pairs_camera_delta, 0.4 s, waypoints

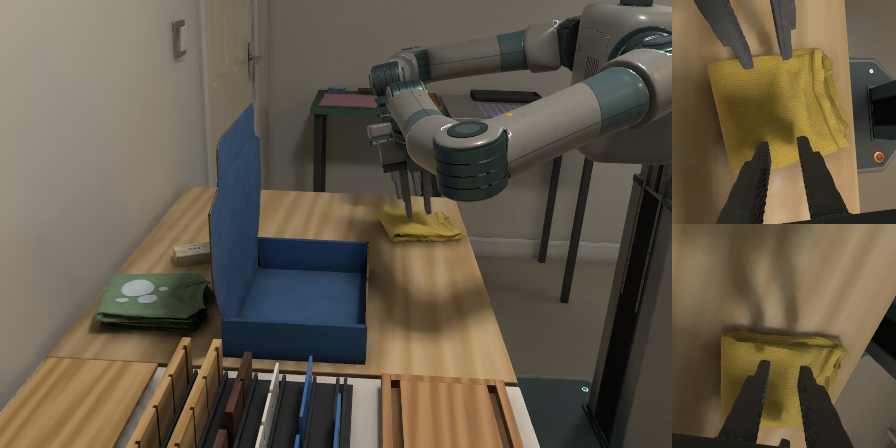R 167 -74 1492, 20 97 16, 98 -21 6, 30. L 177 -33 1392, 16 79 59, 98 -18 -3, 29. Base. Camera 557, 3 -93 -37

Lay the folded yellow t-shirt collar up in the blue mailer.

R: position x=-55 y=+13 z=-4 rotation rx=+0.4 ry=-1.1 rz=-4.7 | L: position x=-51 y=+11 z=+1 rotation rx=+0.4 ry=+0.7 rz=-3.9 | base forward=+0 left=+0 turn_left=+0.0
